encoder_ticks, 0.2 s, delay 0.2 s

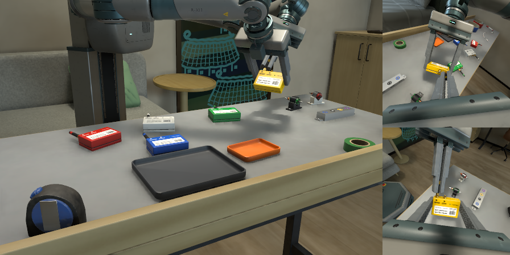R joints 88 42 -89 61 126 -74 110, 761 -253 909, 6 65 -76, 99 -11 -1, 79. L joints 79 -3 -61 46 101 -72 151, 735 -217 937, -9 -76 -65, -92 -19 35, 7. Torso joints 606. Camera 992 -1201 1095, -43 84 -34, 89 46 0
3054,2523,1040,2747,3486,1210,3304,79,2944,2012,1351,2573,3197,1227,3771,7,606

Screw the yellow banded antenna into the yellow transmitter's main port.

3054,2523,1041,2746,3487,1208,3302,65,2932,2004,1387,2573,3158,1210,3081,0,606
